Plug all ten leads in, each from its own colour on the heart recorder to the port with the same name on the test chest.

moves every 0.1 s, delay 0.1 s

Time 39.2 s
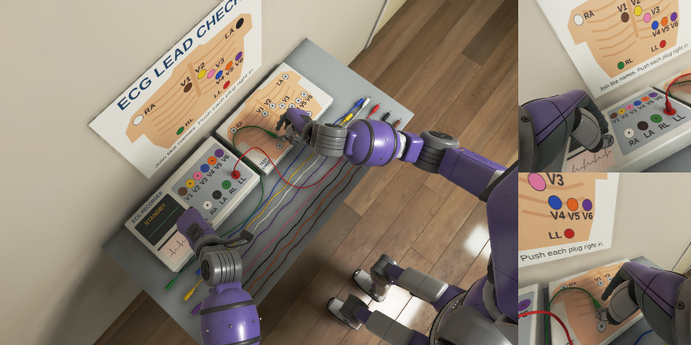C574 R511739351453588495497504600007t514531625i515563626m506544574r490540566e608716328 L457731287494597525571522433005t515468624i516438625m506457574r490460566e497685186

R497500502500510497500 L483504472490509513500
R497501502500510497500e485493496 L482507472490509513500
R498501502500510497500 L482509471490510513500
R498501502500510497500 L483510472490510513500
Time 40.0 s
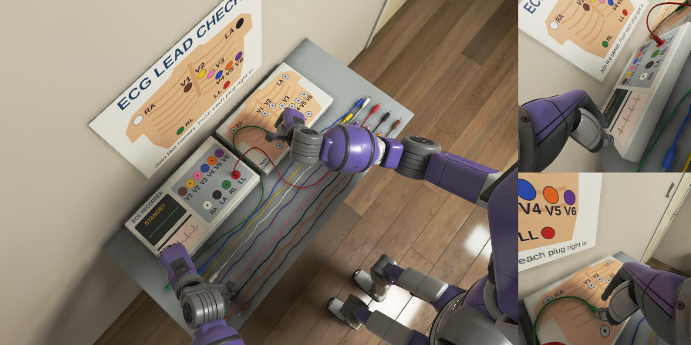C574 R509739354463592508528503596007t514531625i515563626m506544574r490540566e594712322 L441737261460591503539520410005t515468624i516438625m506457574r490460566e500679173

R498501502500510497500 L483511471490510513500e504494489
R497501502500510497500 L483512472490510513500e503495491
R497502502500510497500 L484513474490509513500e503499493
R498502502500509497500 L489515480491509512500
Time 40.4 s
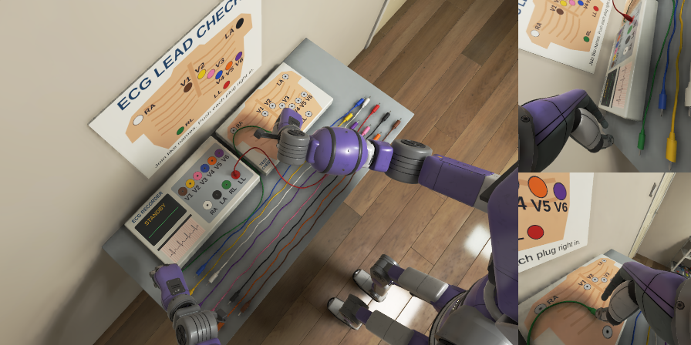C574 R508740355468594513543502590007t514531625i515563626m506544574r490540566e587709319 L432742248442581497521511403005t515468624i516438625m506457574r490460566e502677168

R499503501500509497500 L493515487492508511500
R499504500500507498500 L497514493494506508500
R499503500500504499500 L499510498496504505500
L500505500
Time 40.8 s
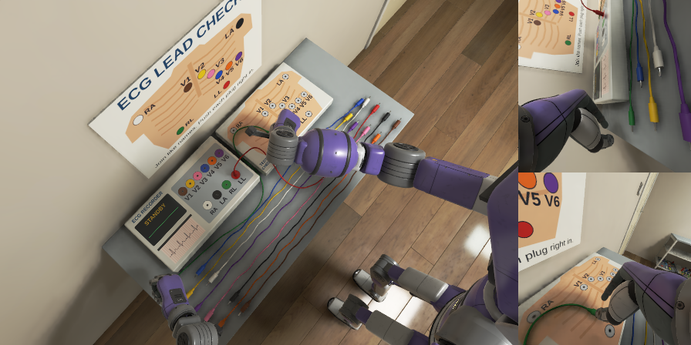C574 R508741355474595516553500585007t514531625i515563626m506544574r490540566e581705316 L429748243430572496509503400005t515468624i516438625m506457574r490460566e503680167

hold
hold
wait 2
R500504500
R500508500
